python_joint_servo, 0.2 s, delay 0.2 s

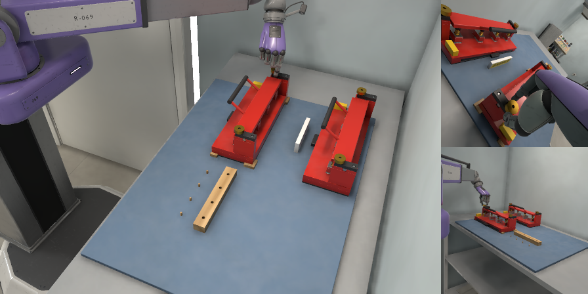R joints -48 87 270 -33 -102 111, 606 469 126, -1 1 -100, 41 -91 -1, 7, tips 15 29 122, 15 68 123, 7 32 70, -7 29 65, -17 31 57. Torso joints 668. Base. Camera 943 -554 820, -33 64 -69, 89 46 0
arm.servo_j([-0.844, 1.520, 0.270, -0.582, -1.775, 1.939])
arm.gripper.move(0.007)
arm.move_thumb(0.015, 0.029, 0.122)
arm.move_index(0.015, 0.068, 0.123)
arm.move_middle(0.007, 0.032, 0.070)
arm.move_ring(-0.007, 0.029, 0.065)
arm.move_little(-0.017, 0.031, 0.057)
torso.move(0.668)
base.move(0.000, 0.000, 0.000)

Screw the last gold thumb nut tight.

arm.servo_j([-0.818, 1.513, 0.173, -0.574, -1.221, 1.172])
arm.gripper.move(0.017)
arm.move_thumb(0.015, 0.021, 0.122)
arm.move_index(0.016, 0.073, 0.123)
arm.move_middle(0.007, 0.033, 0.078)
arm.move_ring(-0.009, 0.030, 0.071)
arm.move_little(-0.018, 0.031, 0.065)
